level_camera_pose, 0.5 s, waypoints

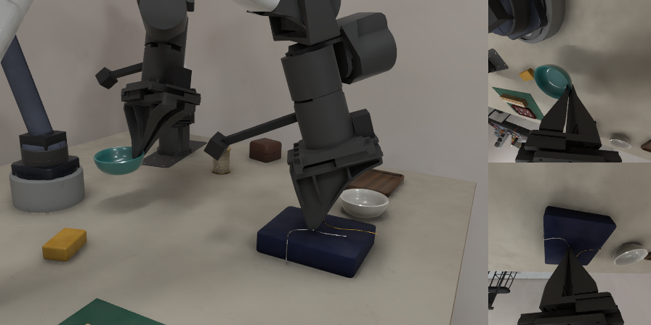R 87 228 505, 31 95 -3, 10 0 99, 0. L -149 189 645, -6 93 -35, 72 29 64, 4. Camera 267, 1 30 95, 100 -3 0
R522557376531595497510500599000 L463547411494593465572529564004

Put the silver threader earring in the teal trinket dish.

R519551376531595497510500599000 L463547411494593464571529564000
